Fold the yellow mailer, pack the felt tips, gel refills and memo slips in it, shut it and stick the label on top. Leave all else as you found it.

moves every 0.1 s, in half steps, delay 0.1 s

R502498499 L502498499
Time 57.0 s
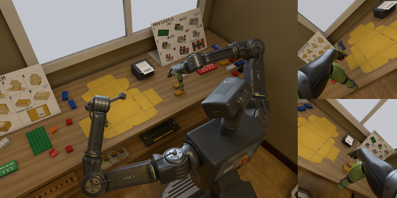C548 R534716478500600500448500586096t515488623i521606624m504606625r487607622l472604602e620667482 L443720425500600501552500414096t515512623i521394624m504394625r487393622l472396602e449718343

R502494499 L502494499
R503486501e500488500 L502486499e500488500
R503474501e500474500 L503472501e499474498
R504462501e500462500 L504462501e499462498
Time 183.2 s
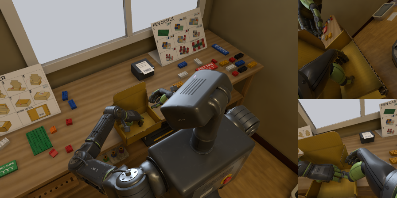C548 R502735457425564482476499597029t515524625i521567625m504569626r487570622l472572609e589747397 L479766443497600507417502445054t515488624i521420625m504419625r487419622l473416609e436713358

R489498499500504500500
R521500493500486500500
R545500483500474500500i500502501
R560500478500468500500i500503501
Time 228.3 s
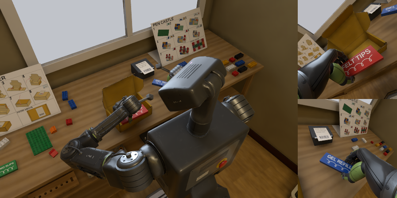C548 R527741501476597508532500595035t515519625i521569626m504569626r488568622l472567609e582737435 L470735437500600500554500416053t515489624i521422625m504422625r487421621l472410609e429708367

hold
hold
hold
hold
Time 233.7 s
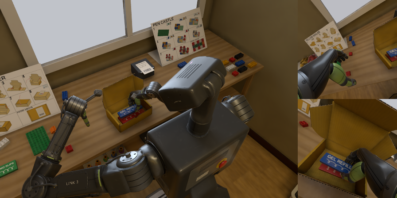C548 R477756468480597485441500581035t515519625i521569626m504569626r488568622l473566609e570736434 L422712415510599507566498425078t515499624i521407625m504407625r487406621l472405607e413692324

R505524503 L411540473499506504500
R504522501 L412542477499506504500
R503512501l499500500 L411544479499506504500
L411546481497506505500
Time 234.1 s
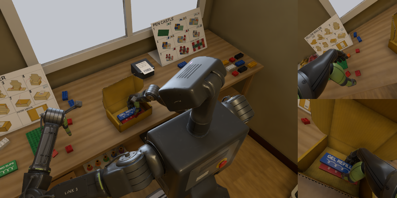C548 R476762468480597484440500580035t515519625i521569626m504569626r488568622l473566609e571737433 L401721409509599505563499423078t515499624i521407625m504407625r487406621l472405607e415689312

L412548483497506505500
L412550483498508507500
L410548484498510507500
L410546484496510508500
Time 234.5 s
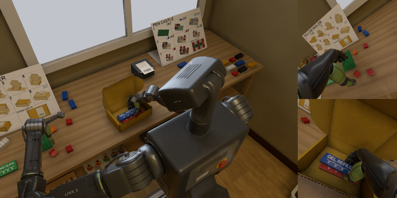C548 R476763469480597484440500580035t515519625i521569626m504569626r488568622l472567609e571737433 L381732405506600503559499419078t515499624i521407625m504407625r487406621l472405607e416690311

L411544485496510508500
L418542487497510509500
L451524491
L486506496
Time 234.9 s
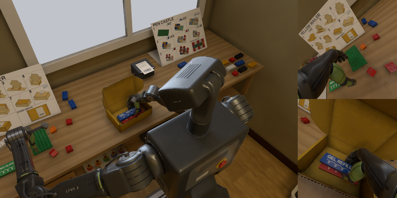C548 R476763469480597484440500580035t515519625i521569626m504569626r488568622l472567609e571737433 L362742402502600500553499415078t515499624i521407625m504407625r487406621l472405607e415695317

R504498499
hold
hold
hold
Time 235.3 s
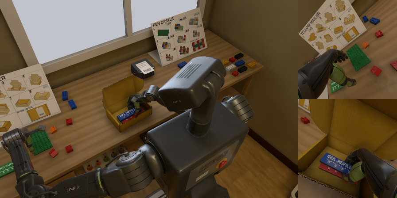C548 R476763469479597484440500580035t515519625i521569626m504569626r488568622l472567609e571737433 L360744401500600500552500415078t515499624i521407625m504407625r487406621l472405607e415695318

R503500501 L503496501
L505496503e497494503
hold
Rt500519496
L502496499
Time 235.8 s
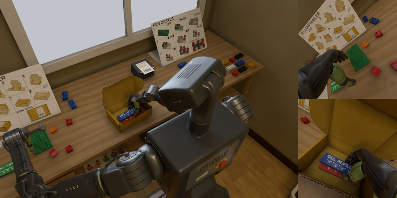C548 R476763469479597484440500580035t515519625i521569626m504569626r488568622l472567609e571737433 L360743402500600500552500415078t515499624i521407625m504407625r487406621l472405607e415694318

hold
Rt500509499i500495499m500498499r500499500
Rt499500500i500499500m500499500r500499500
Rt500498500i500502500m500502500r500502500l500502500
Rt500496500i500505500m500505500r500505500l500505500
Rt500492500i500512500m500512500r500513500l500516500
Rr500509500l500514500
R502498499t500498500i500506500m500506500r500508500
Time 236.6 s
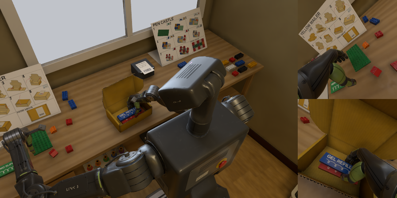C548 R476763469480597484440500580046t515514625i521575626m504575626r488574622l472574609e571737433 L360743402500600500552500415078t515499624i521407625m504407625r487406621l472405607e415694318

Rr500502500
R502480499t500503500
R502448499
R502440499
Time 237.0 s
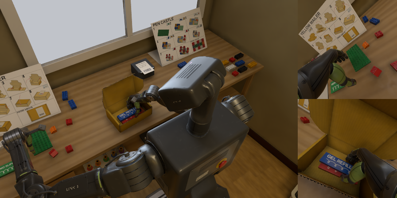C548 R476762469480597484440500580054t515512625i521581626m504581626r488581622l472583609e571737433 L360743402500600500552500415078t515499624i521407625m504407625r487406621l472405607e415694318

R503466497
hold
hold
hold
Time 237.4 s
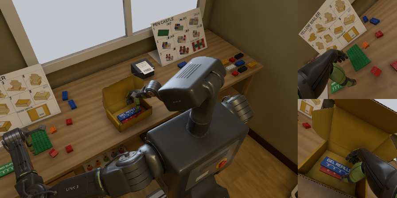C548 R476754469479597484440500580053t515513625i521581626m504581626r488581622l472583609e569736435 L360743402500600500552500415078t515499624i521407625m504407625r487406621l472405607e415694318

R535468491504486505500i500499500
R570438481505472509500
R587426475506468511500
R590428474504468511500
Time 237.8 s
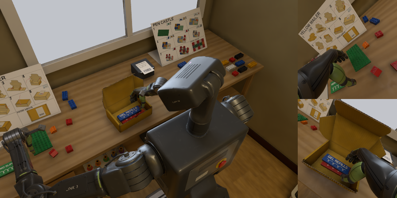C548 R485746466477596484430496572052t515513625i521580626m504581626r488581622l472583609e577735437 L360743402500600500552500415078t515499624i521407625m504407625r487406621l472405607e415694318

R590430474502468512500
R589434477501470510500
R591436476501470508500
R593436475501470508500
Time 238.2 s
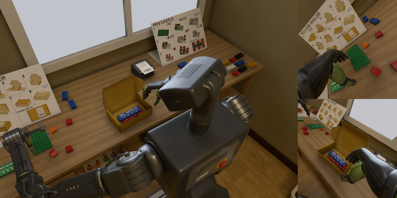C548 R503732461473595481417488555052t515513625i521580626m504581626r488581622l472583609e595732440 L360743402500600500552500415078t515499624i521407625m504407625r487406621l472405607e415694318

R596438477499470509500
R590444479497474509500
R556464485497484505500
R521486493
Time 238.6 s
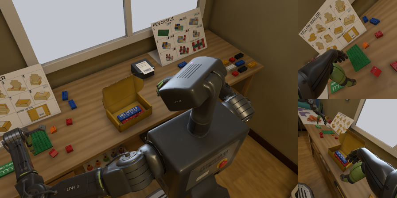C548 R522720457471593475409482538052t515513625i521580626m504581626r488581622l472583609e613725440 L360743402500600500552500415078t515499624i521407625m504407625r487406621l472405607e415694318

hold
hold
R502498499500498500500 B500501500
B500507500
